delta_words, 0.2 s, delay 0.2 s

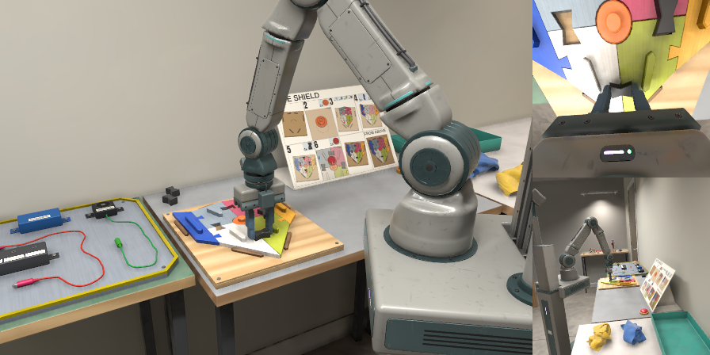R -22 528 992, 0 100 0, 88 0 47, 37. Base. Camera 569, -1 37 93, 100 1 0

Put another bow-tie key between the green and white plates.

R down 3 away 1 tipaway 0 close 10 B500500500
